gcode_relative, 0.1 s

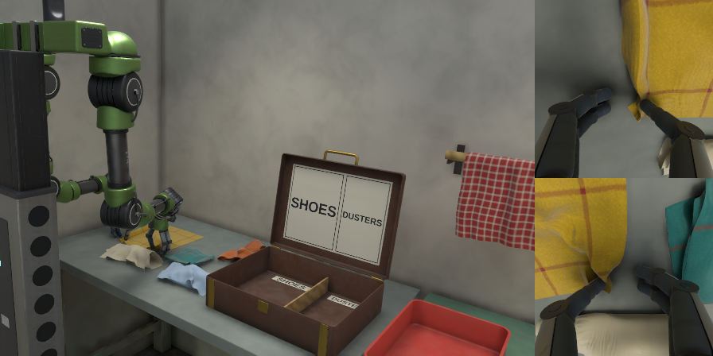R 416 -23 798, 0 0 -100, 0 -100 0, 42, tips 0 -33 145, 12 25 147, -12 26 146. L 414 211 797, 0 0 -100, 0 -100 0, 39, tips 0 31 145, 12 -25 146, -12 -25 146. Base. Camera -783 -1378 1532, 80 56 -23, 58 -81 5

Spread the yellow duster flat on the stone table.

T1 G91 G1 X0.0 Y0.0 Z0.0 A0.0 B0.0 C0.0 S37.4
T1 M100 (thumb) 0.0 1.3 0.0
T2 G91 G1 X0.5 Y0.2 Z-0.3 A0.0 B0.0 C0.0 S36.1
T2 M100 (thumb) 0.0 -1.7 -0.1
